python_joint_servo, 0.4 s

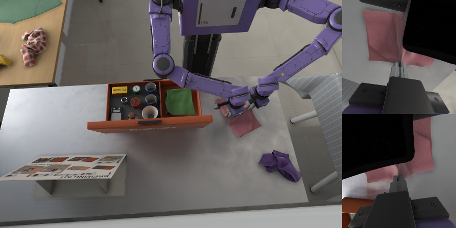R joints 69 8 94 78 -78 -101 -7, 477 60 60, -2 6 -100, 95 32 0, 5. L joints 106 43 49 112 -72 -64 11, 444 168 61, 2 -6 -100, -95 -32 0, 5. Torso joints 837. Base. Camera 918 -257 1111, -40 2 -92, 7 100 -1
right.servo_j([1.197, 0.137, 1.644, 1.366, -1.354, -1.768, -0.121])
right.gripper.move(0.005)
left.servo_j([1.848, 0.743, 0.860, 1.959, -1.254, -1.123, 0.195])
left.gripper.move(0.005)
torso.move(0.837)
base.move(0.000, 0.000, 0.000)

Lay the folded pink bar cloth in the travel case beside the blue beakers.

right.servo_j([1.307, 0.196, 1.674, 1.502, -1.199, -1.872, 0.043])
right.gripper.move(0.002)
left.servo_j([1.985, 0.802, 0.905, 2.039, -1.094, -1.245, 0.150])
left.gripper.move(0.002)
